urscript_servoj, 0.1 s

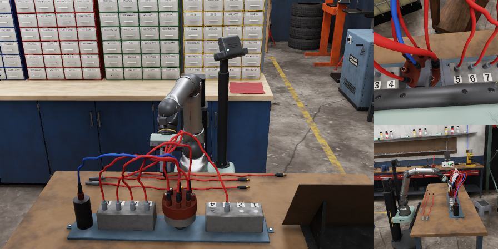R joints 0 10 -12 82 12 44 -15, 655 -85 234, 71 -2 -71, -2 -100 2, 14. Torso joints 250. Base. Camera 1819 38 917, -91 -4 -41, -3 100 -2
servoj([0.0001, 0.1775, -0.2049, 1.4342, 0.2098, 0.7610, -0.2692])
rq_move(224)
set_torso([0.250])
set_base([0.000, 0.000, 0.0000])

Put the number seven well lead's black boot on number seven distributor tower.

servoj([0.0051, 0.2019, -0.1971, 1.4768, 0.2269, 0.6939, -0.2854])
rq_move(254)
